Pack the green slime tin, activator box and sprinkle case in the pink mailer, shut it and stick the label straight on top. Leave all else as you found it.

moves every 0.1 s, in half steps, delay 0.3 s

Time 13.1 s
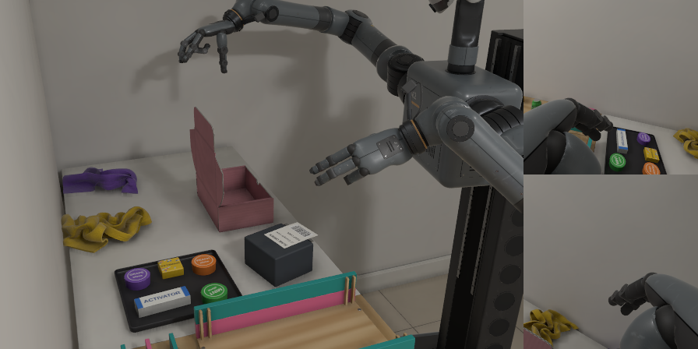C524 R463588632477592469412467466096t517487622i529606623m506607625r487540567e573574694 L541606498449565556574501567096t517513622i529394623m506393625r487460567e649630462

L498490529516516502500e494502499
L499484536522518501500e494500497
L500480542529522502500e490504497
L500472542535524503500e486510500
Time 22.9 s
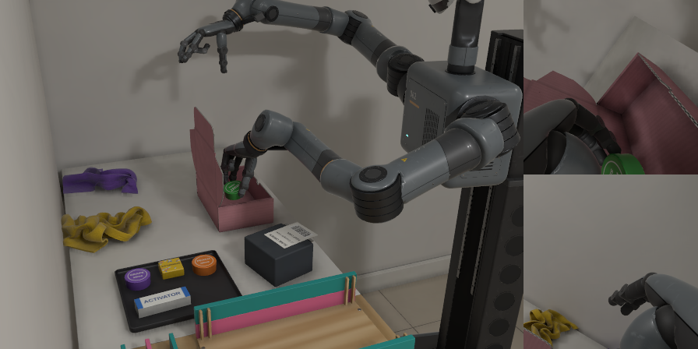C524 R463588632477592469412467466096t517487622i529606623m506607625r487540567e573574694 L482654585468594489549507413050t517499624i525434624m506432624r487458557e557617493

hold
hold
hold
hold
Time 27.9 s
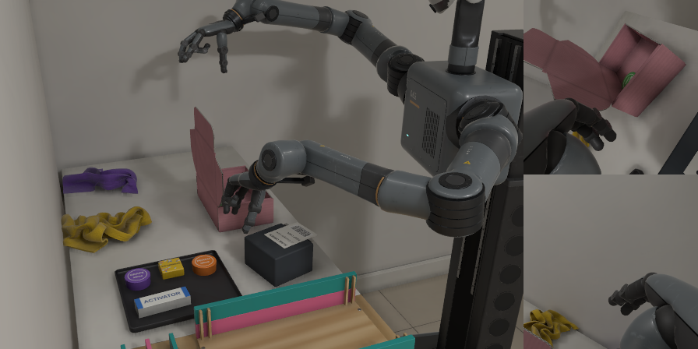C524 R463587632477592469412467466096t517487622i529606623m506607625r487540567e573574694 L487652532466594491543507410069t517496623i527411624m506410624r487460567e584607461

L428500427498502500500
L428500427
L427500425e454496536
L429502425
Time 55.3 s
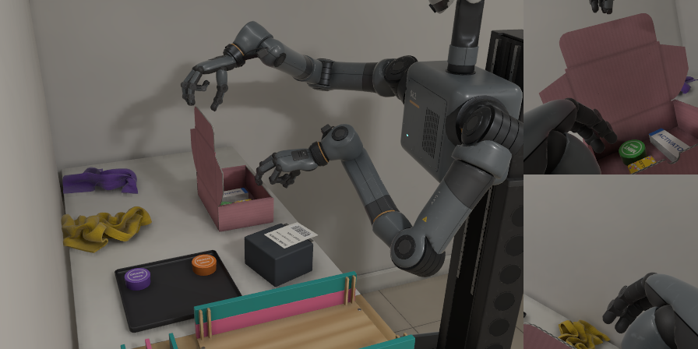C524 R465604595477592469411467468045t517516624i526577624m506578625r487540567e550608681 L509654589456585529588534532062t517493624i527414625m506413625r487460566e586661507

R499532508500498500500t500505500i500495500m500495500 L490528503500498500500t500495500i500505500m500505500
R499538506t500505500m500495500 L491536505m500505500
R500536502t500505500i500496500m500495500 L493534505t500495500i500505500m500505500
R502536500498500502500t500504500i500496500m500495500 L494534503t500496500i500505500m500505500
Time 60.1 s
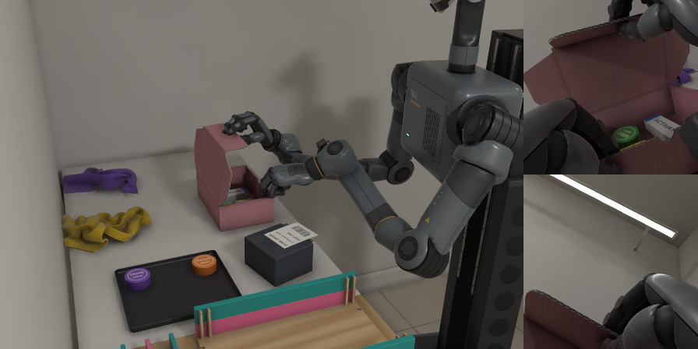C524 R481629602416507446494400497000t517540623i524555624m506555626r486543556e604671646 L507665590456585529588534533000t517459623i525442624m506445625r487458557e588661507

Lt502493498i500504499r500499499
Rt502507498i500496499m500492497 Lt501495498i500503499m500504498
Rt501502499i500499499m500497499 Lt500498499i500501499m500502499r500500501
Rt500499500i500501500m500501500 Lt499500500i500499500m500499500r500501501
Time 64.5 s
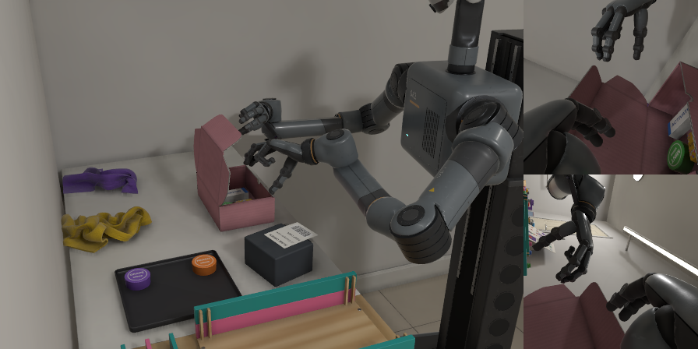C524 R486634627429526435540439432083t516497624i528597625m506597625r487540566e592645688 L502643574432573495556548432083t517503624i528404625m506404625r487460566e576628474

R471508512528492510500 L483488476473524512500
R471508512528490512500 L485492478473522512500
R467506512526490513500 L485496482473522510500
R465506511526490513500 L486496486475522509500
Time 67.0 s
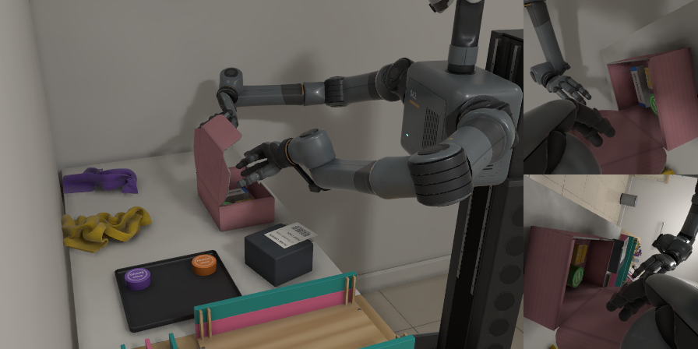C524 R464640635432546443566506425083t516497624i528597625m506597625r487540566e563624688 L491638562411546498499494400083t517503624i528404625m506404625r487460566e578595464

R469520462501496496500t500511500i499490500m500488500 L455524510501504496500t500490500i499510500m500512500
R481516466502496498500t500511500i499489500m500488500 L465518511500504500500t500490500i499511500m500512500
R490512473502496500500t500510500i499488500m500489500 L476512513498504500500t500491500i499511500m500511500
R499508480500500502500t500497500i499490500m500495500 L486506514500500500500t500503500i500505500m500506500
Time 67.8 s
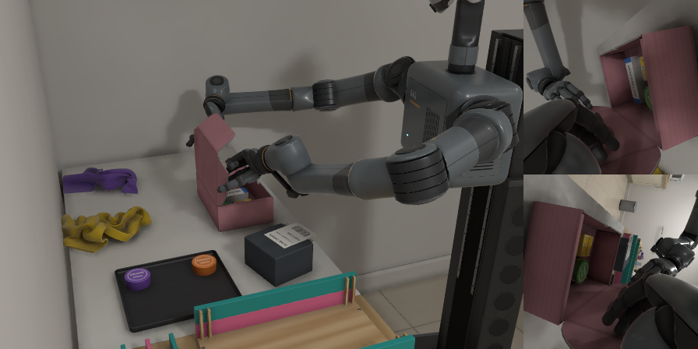C524 R457646625435550443568504426050t516506624i526573625m506573625r487540566e554625679 L480645566414550499499496400052t516494624i526425625m506427625r487460566e569599471

R517504492496532499500t504542490i499486497m500486495r500500497 L510502517504468501500t503463491i499512497m500511496r500500497
R514504496496534499500t503528491i499487497m500488497r500500497 L508502513504466501500t499509503i501490503m500490504r500500503
R510502499496526499500t499486504i501512503m500513505r500500503 L510502511504474501500t500516504r500501504
Rt500482505m500515505r500500503 L507502505502486502500t500517504r500501504
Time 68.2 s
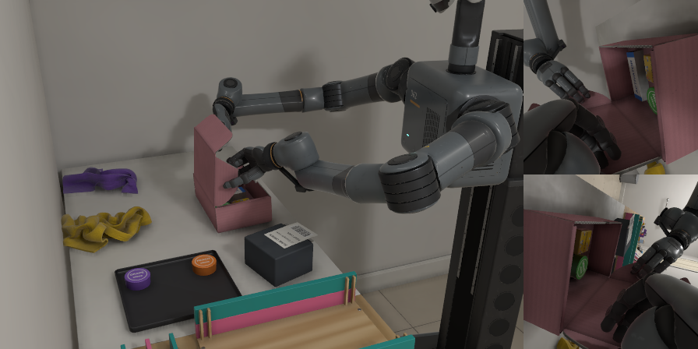C524 R459646625426550454554502416012t518533620i525562622m506561620r487540564e561627685 L481645568415550485516497401010t517467620i525441621m506440620r487459563e567604473

R500500502498504500500t500481504m500516504r500500503 Lt501510502m500497501r500500502
Rt500489501m500503500r500499502
Rm500498499r500499501 Lt501500500
Rt501500499 Lt501497499r500500499
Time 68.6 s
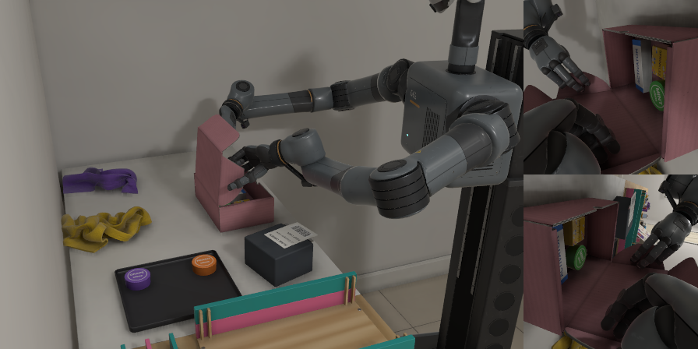C524 R461646625420549465540501409034t516520624i526570624m506573625r487541566e568627689 L483645569417550473531499405038t516483624i526429625m506428624r487460567e564608477

R500500500t501503500m500498500r500500499 Lt500496499
Rt501504500m500499500 Lt500496499
R504500499500506500500t500505500 L502498502500494500500t500496499
R508500501500514498500t500506499 L502498502500486502500t500495500
R508500501498524498500t500507499 L505498505502476502500t500496500
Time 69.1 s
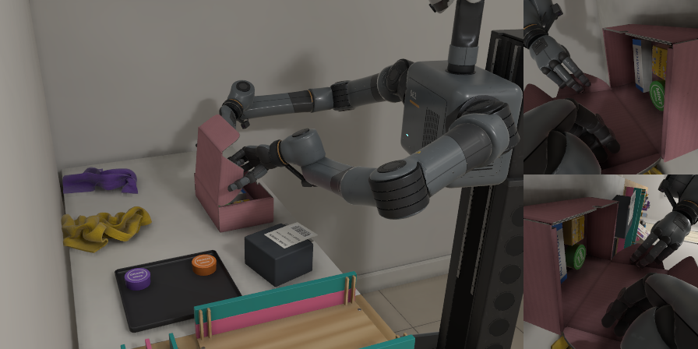C524 R461646625420549465540501408042t517514624i526572624m506573625r487540567e569628689 L483645569417549473531500405039t517484624i526428625m506428625r487460567e564609477

R510500499496530499500t501506499 L505498509502468502500t500496500
R513500494496532501500 L506500513502466502500
R517500490498526500500t501504500 L507500519502472502500
R531500476498510500500 L507502537500490500500
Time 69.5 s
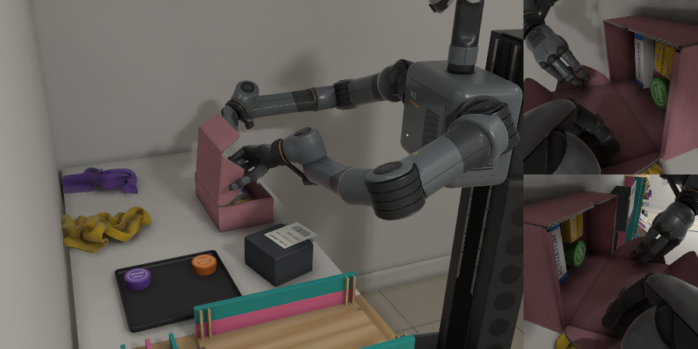C524 R462646625417550473531500405037t517519624i526572624m506572625r487540567e572627692 L483645569420549466540501408035t517480624i526428625m506428625r487460567e563611480

R543502458500494500500 L504502556500506500500e477500541
R540502450502486500500 L496500561498512500500t500497500
R526500452502486500500 L487500554498512500500t500497499
R512500468t500504499 L490500534500508500500
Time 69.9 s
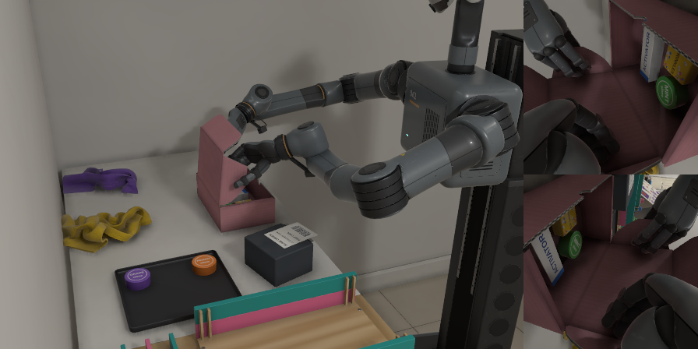C524 R466646623414549487514497401035t517521624i526572624m506572625r487540567e577623696 L484645573427550453555502417034t517479624i526428625m506428625r487460567e558614489

R504500487 L496500513t501495499
R504498497500498500500 Lt501494499
R502498500
Lt501493499
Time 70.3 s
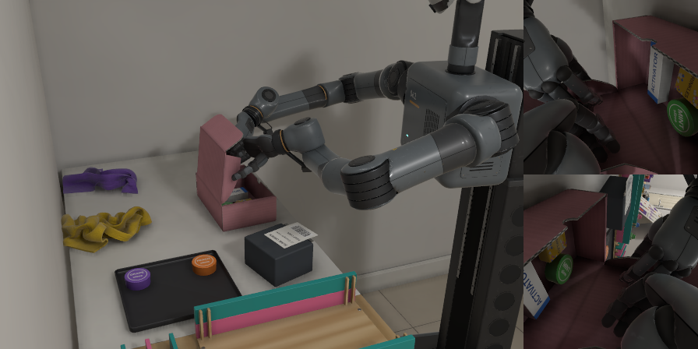C524 R472647614415550480522499402034t517521624i526572624m506572625r487540567e576622696 L483646584424549458549501413036t516481624i526428625m506428625r487460567e554614496

hold
R498500502t500501500i500503501m500503500 L504500497t501497500i500497500m500497500
R491498521498504500500t500494500i501509501m500509500 L511496478500494500500t500504500i501491500m500491500
R484492545498510500500t500486500i501514500m500514500 L523492459502486500500t500511500i501486500m500486500
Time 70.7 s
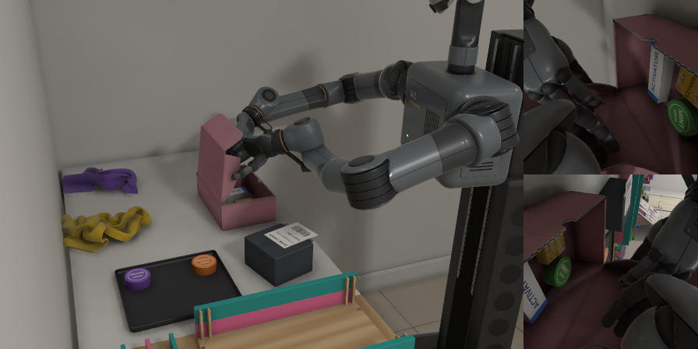C524 R472647613416550480523499403034t517521623i526572624m506572625r487540567e576623695 L483645584424549458549502413035t517480623i526428625m506428625r487460567e554614496

R487482566500512500500t500481500i501514500m500514500 L541482448502482500500t500517500i501486500m500486500
R497472579498510498500t500484499 L558470448502484500500t500514500
R512464577494506489500t500494500 L566460463512490496500t500507500e521490459
R523462566491502477500 L564454481523496491500
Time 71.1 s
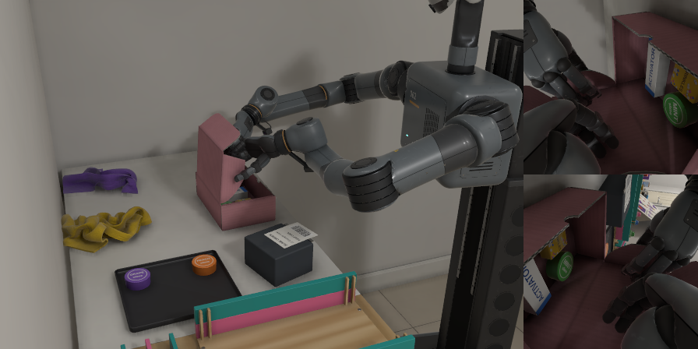C524 R470646618415549482519498402049t517515624i527581625m506581625r487540567e577622696 L485645580426550455553502415048t517484624i527420625m506419625r487460567e555614494

R523464553488502471500t500502501 L557458492528498486500i500499500
R518470546488502467500t500502500 L550462495532498486500
R511468537487502465500 L540462499532498486500
R504464530487504465500 L532462498532498486500
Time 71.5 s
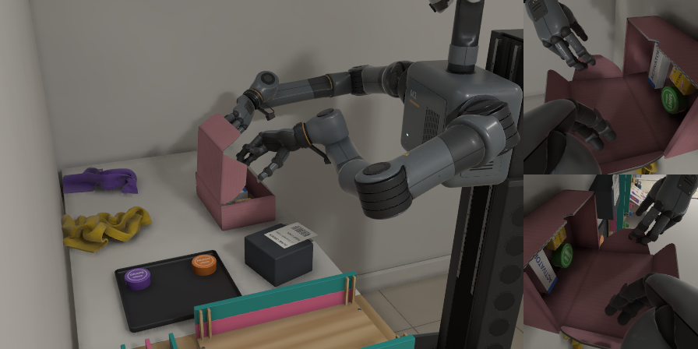C524 R472639634419556484514492401071t517502623i527589625m506590625r487540567e584616700 L498637572430556455558508419070t517497624i527411625m506410625r487460567e560613485

R495462521487506465500 L520460497534496485500
R488458514488506467500 L508456497534494485500
R481456509488508467500 L494456497532494486500
R477456507488508467500 L482456498532492486500e503494494
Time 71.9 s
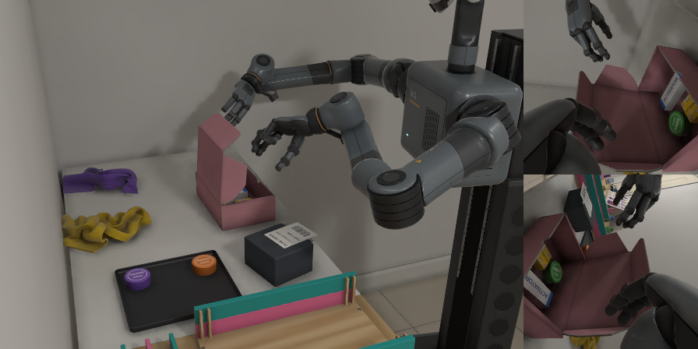C524 R475632643437574478508478403069t517504624i527589625m506590625r487540567e582606701 L508628572439574473561522424070t517497624i527410625m506410625r487460567e566615478

R474458503488508467500 L471454498532490486500
R473464498488508467500 L463454497530490486500
R471476492488510467500 L459462495530492486500
R468490486488510467500 L457474492533492488500
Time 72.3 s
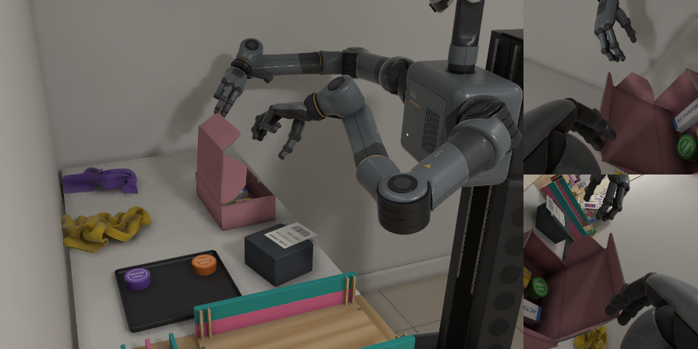C524 R472624645453584474498469405069t517504624i527589625m506590625r487540567e575603699 L507620572448584488567532433070t517497624i527410625m506410625r487460567e567615476

R465504477488508467500 L453492484533490488500
R461516469488508467500 L449512481532490486500
R458528461488508469500 L446536475532490486500
R456538456488508469500 L444554471530490486500
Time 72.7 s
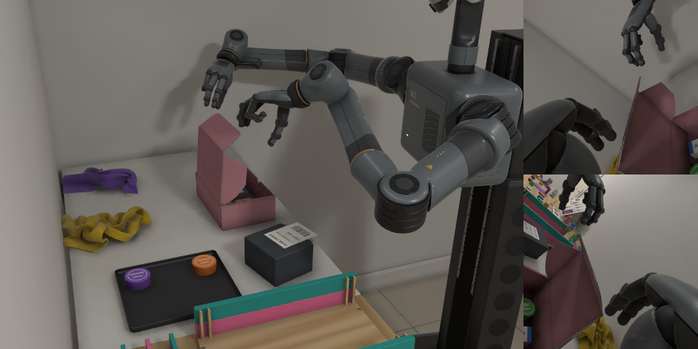C524 R467619643473591468483462409069t517504624i527589625m506590625r487540567e564603693 L499612571458590505575538446070t517497624i527410625m506410625r487460567e566615477

R455544454488510469500 L443564467531490488500
R458544457490508471500 L447568467529492488500
R467538464491506477500 L458560471523492491500
R476526473494506483500 L469542480517494494500
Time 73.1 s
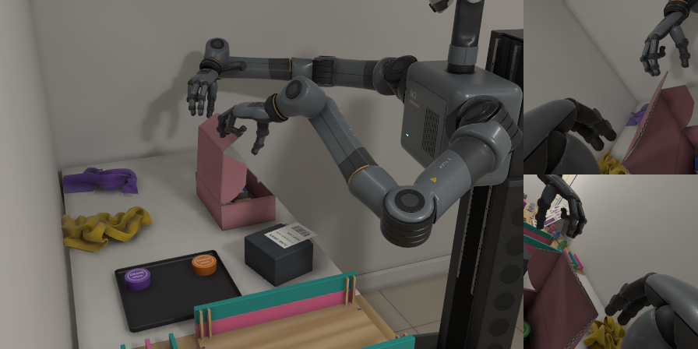C524 R457626634496591458466460415069t517504624i527589625m506590625r487540567e548607679 L486620566468591526584540463070t517497624i527410625m506410625r487460567e571626477

R488514487 L485522492510496497500
L496506499
L500498502500500500500
hold
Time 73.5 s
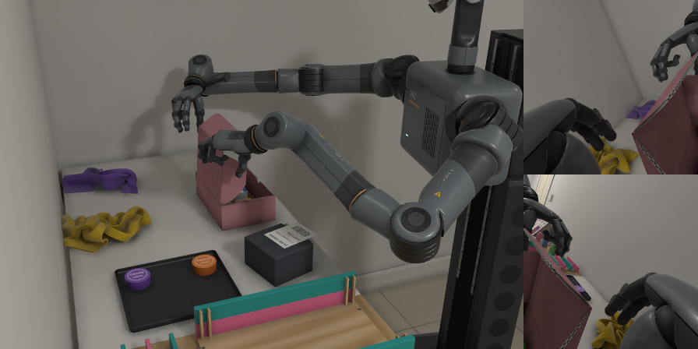C524 R451633627508588453457461419069t517504624i527589625m506590625r487540567e541609669 L478631561472588539588539473070t517497624i527410625m506410625r487460567e575631477

hold
hold
L502500500
R500498502
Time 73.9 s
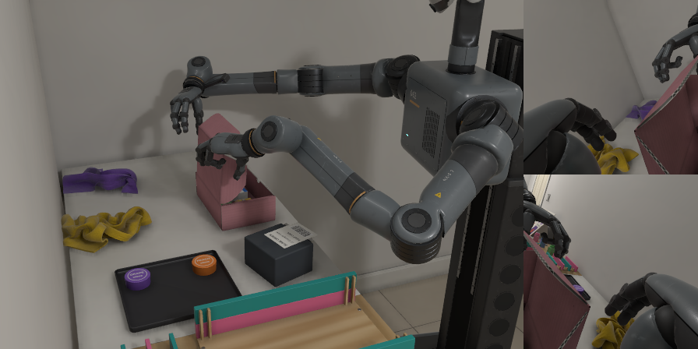C524 R451633626508588453456461419069t517504624i527589625m506590625r487540567e541609669 L478632561473588540588539474070t517497624i527410625m506410625r487460567e575632478

hold
R500498502
hold
hold
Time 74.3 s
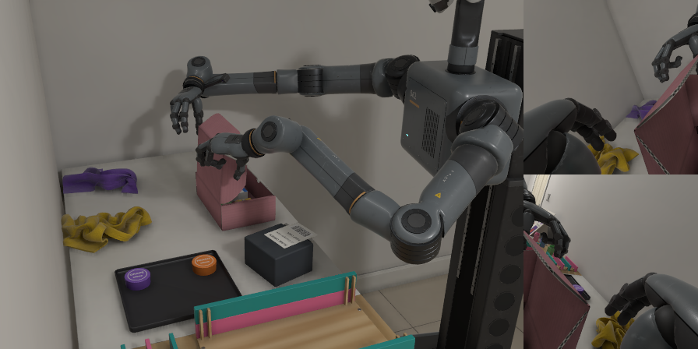C524 R451633627508588453456461419069t517504624i527589625m506590625r487540567e541609669 L478632561473588540588539474070t517497624i527410625m506410625r487460567e575632478

R500500500
R510506499498498500500 L505504509
R529518494498498502500 L516514528498498502500
R545522486499498504500 L523518547497498505500
R551514477 L522514560499498504500
R548506467498498502500 L511508563e480512533
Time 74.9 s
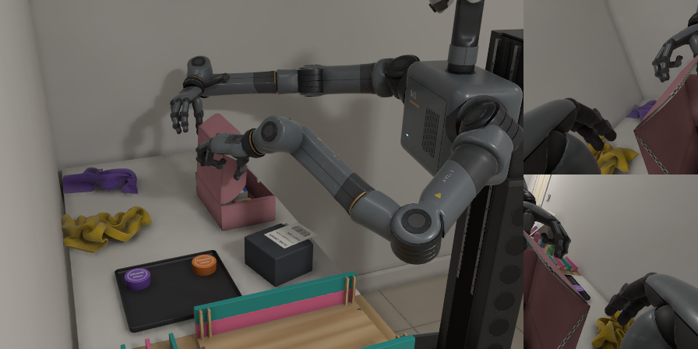C524 R452633627508588453456461419069t517504624i527589625m506590625r487540567e541610669 L478632562473588540588539474070t517497624i527410625m506410625r487460567e575632478

R539502458498496502500 L496504559498500502500
R530500466497494506500 L497500549497502506500
R527502488494494515500i500500499 L508500531494506513500
R527506504491496519500 L521504517492506517500t501498500
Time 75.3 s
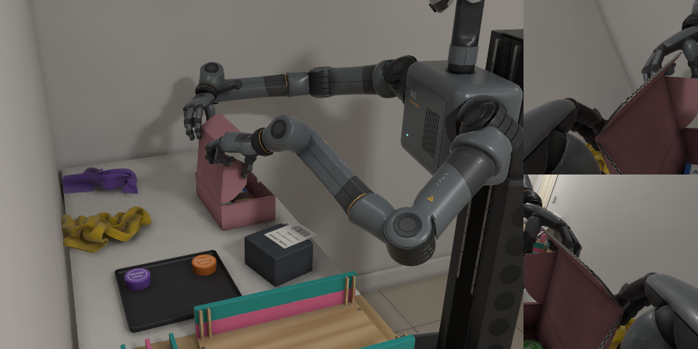C524 R462637622507588452458459419070t516503623i527590625m506590625r487540567e550613680 L482635574470587539588541475070t517497624i527410625m506410625r487460567e573637484

R530510510491498521500 L528508512491504521500
R528514510491498521500t501502500 L528512512489502524500t501497500
R526516511489498524500 L524516513489500524500
R523518509489498524500 L524518511491500523500t500497500
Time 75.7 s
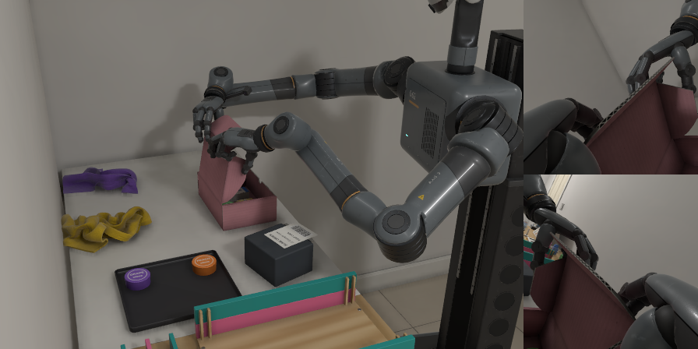C524 R468637619498586448466451420071t516502623i528590624m506590625r487540567e558617686 L484636581463586535582548470071t517498623i527410625m506410625r487460567e572640488

R523520509489498522500i500499501 L524520511491502523500
R523522509491498521500t500502501 L522522511489502524500t500497501
R521524509491498523500 L522524511489502522500
R519528509491498523500 L522528511489502522500
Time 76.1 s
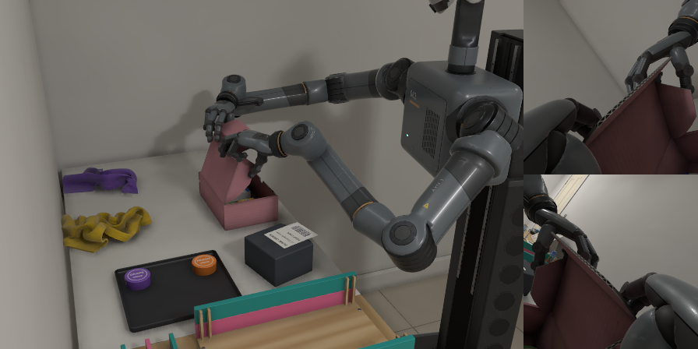C524 R472640620486581443475441423070t517503623i528591624m506590625r487540567e565622690 L488638583449581529574558466071t517497623i527410625m506410625r487460566e576645489

R519532509491498523500e533546493 L521532509487504522500r500500501
R516534516495496521500t500502500m500498500 L522534501487504520500t500499500m500501500
R510534527498496518500t500507500i500497500m500496499r500500498 L525536489488502516500t500497500i500503500m500503500r500500499
R496516529499500510500t501511500i500493500m500494499r500500497 L522528485489502510500t500492500i500505500m500505499r500500497
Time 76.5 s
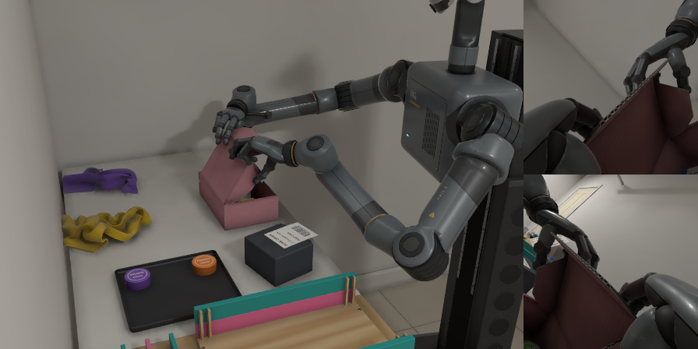C524 R477645623472572437489432427069t517504624i528591625m506590625r487540567e575631691 L493643585435572523561568459070t517496624i528410625m506410625r487460566e584652490

R477484525500504498500t500497500i500499500m500502500r500500501 L511514492t500490500i500506500m500505499
R467452525502510488500r500500502 Lt501495500i500505500m500502500r500500497
R473430522503514477500t500492499 Li499507500m500502500r500500497
R494420515504518473500 Lt501500499i499506500m500501500r500500497
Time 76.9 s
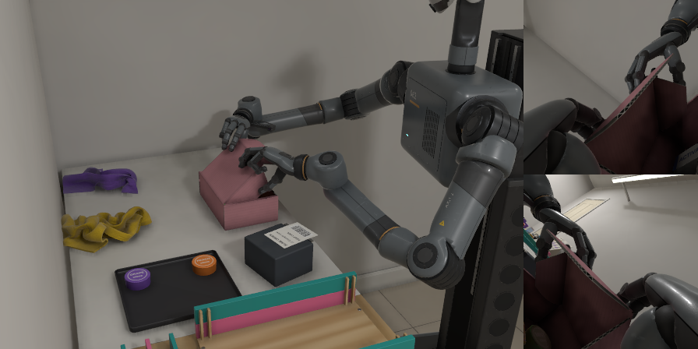C524 R478649628465568435496430429057t517512624i527587625m506585624r487540564e576634690 L498649583428567519553570452064t517492624i528409625m506414624r487460565e590655488

R521416507506520471500 Lt500501499i500504500r500500497
R542424494508520469500 Lt500501500m500499500r500499499
R548436481510518468500 Lt500501500r500499501
R549460459512518470500 Lt500501500r500500502
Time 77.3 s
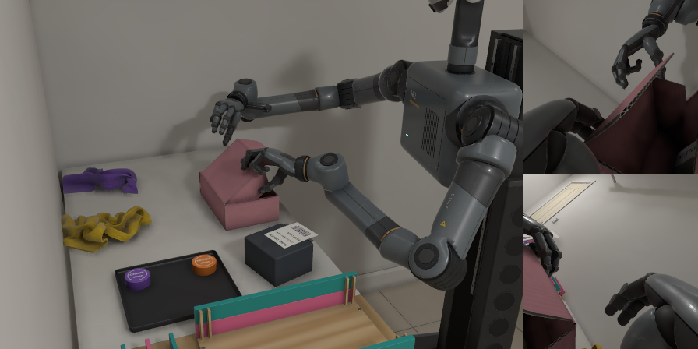C524 R474637632469574440480433428069t517504624i527590625m506590625r487540567e575625694 L498649583428567519553570452061t517491624i527410624m506416624r487460562e591655488

R549492433515518474500 Li500503500m500499500r500500502
R547516415515516476500 Lr500500502
R544526409515514478500 Lr500500502
R538524420514512482500 Lt501501500
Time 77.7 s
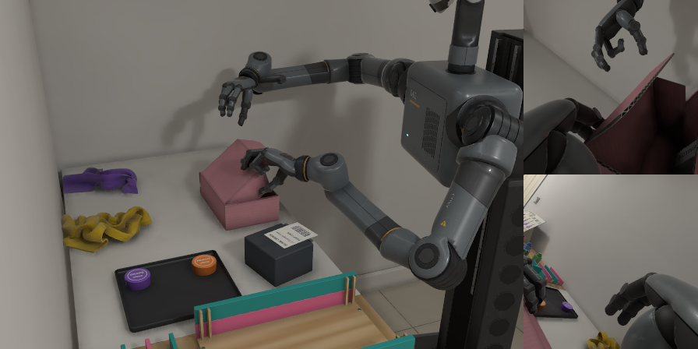C524 R485624626480585452453448428070t517503623i527590625m506590625r487540567e583601702 L498649583428567519553570452063t516493623i527411624m506416624r487459562e590655488

R528518440510508486500
R517512461507506491500 Lr500500501
R508506483
hold
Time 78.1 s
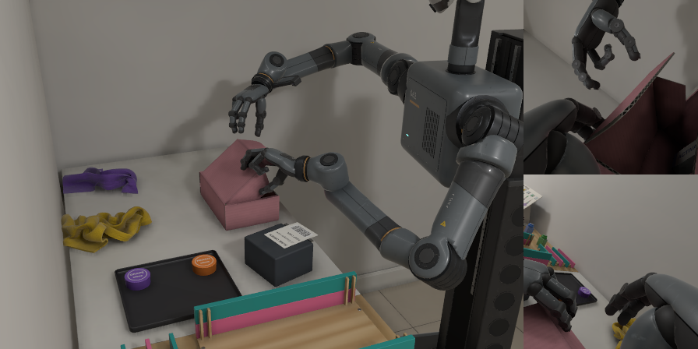C524 R495629609490592463439464429070t517503623i527590625m506590625r487540567e579590700 L498649583428567518553570452064t516494623i527411624m506415624r487459564e590655488

hold
hold
R510508501t500507500i500496500m500495500
R520516501 L499498496i500502501
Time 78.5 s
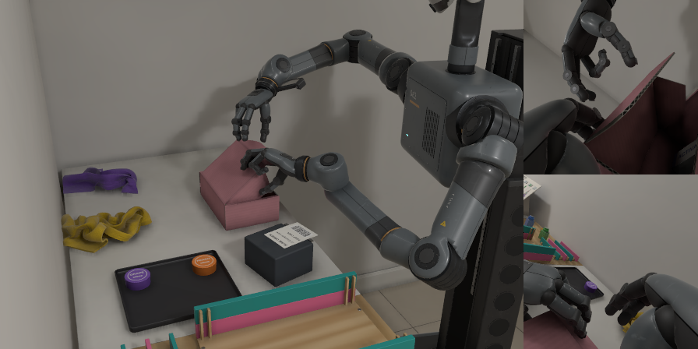C524 R496630605491593465437468429070t517503623i527590625m506590625r487540567e578590700 L498649583428567518553570452065t516494623i527411624m506415624r487459565e590655488

R517520504i500496500m500495500 L495486478e497484478
R506518503t500501500i500501500m500499500 L488474459500500498500e495470462
R500514502t500507500i500497500m500497500r500500499 L472476445497502490500t500501501i500501500m500496501r500501502e481448450
R500512500t500515499i500493500m500493499r500500497 L460484441491504481500t500502501i500498500m500495501e464426444
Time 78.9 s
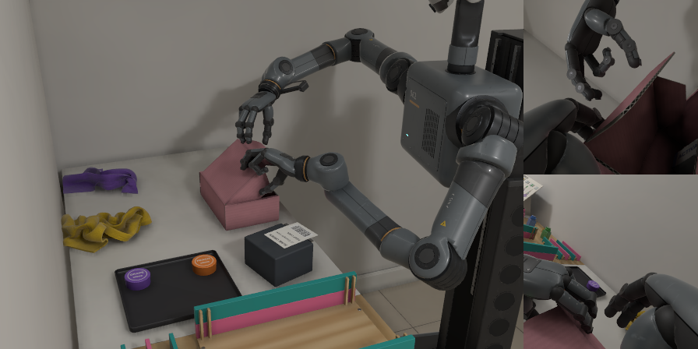C524 R499633606491593465437467429059t517509623i527586625m506585625r487540567e580589700 L497648581428567518553570452065t517494623i527411625m506415624r487459565e590653486

R500510500t501520498i499490499m500491498 L453494448488506473500t500502500m500496500e451410450
R498508500t500494500i500500499m500502500r500500501 L448506463486506470500e445404463
R498508500t499486501i500504500m500505501 L444522475486508468500e441410484
R498510500t499482501 L442538486485510466500
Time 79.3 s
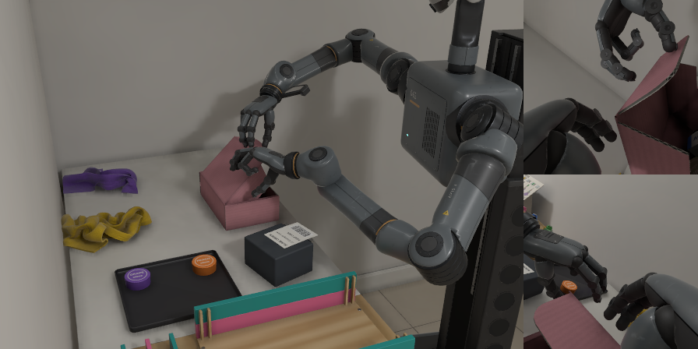C524 R499636606492593465437468429039t517523623i527579625m506578624r487540564e580590701 L490645570438577517560560446069t517496624i527410625m506411625r487460567e583639475

R498512500t499488500r500500501 L442558502488512467500
R498512500t499492500 L444572516490512471500
R498512498 L463578521493510479500
R498512498t500499500 L484572518496506488500
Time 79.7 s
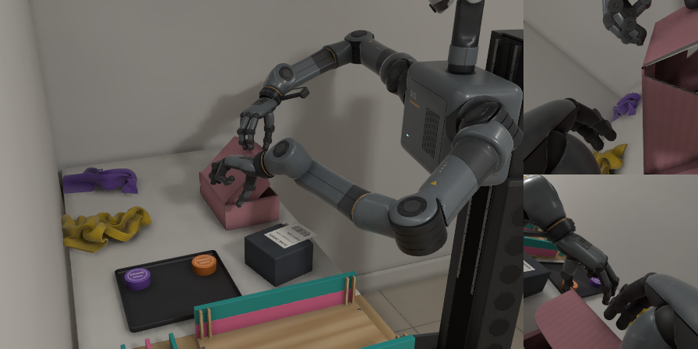C524 R499637606492593465437468429057t517509624i527583625m506583625r487540566e580590701 L480652567456589512567541437070t517496624i527410625m506410624r487460567e574625474

R498510498t500501500i500498500m500499500 L510548517499504494500
R498512498t500508500i500496500m500497499r500500499 L526522515
R494514497497500505500t500509500r500500498 L521508507
R489518495493500507500m500498500 L508504503
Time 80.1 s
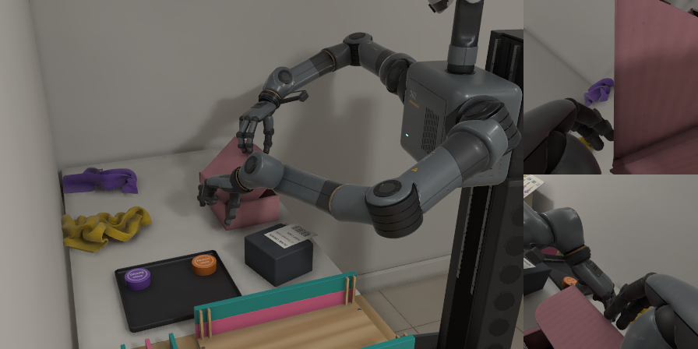C524 R498640606492593465437468429063t517503624i527584625m506583625r487540567e579592700 L473668570470595510567528431070t517497624i527410625m506410624r487460567e565621482

R481524493t500511500m500499500r500500498
R476530489500500500500t500512500i500495500m500498500r500501498 Li500502500
R474534487506500497500t500514500r500501498
R476538487507500495500t500515500i500494500m500497500r500501498 Li500502500
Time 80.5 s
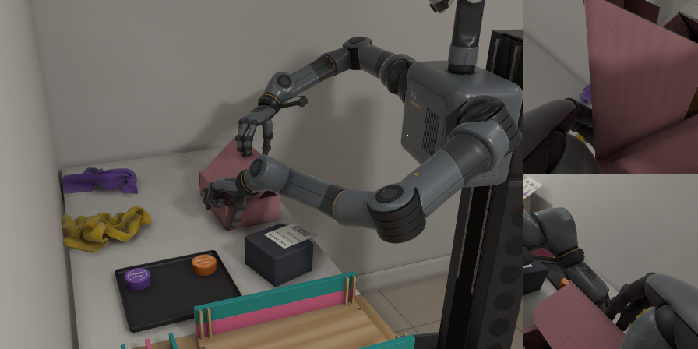C524 R497642605489592462438463431062t517503623i527583624m506580624r487540565e579595701 L477669572470595510567528432071t517497624i528409625m506410624r487460567e566623482

R485540492i500494500m500497500r500500499 Li500502500
R498542500t500507500i500496500m500499500
R513542506498500502500
R521540509496500503500
